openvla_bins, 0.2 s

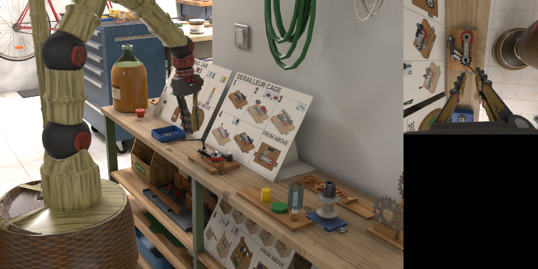R -34 -29 1758, 12 95 28, -79 26 -55, 23. Base. Camera 708, -1 -94 -35

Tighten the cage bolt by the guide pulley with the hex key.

125 128 131 122 89 115 45 128 128 128
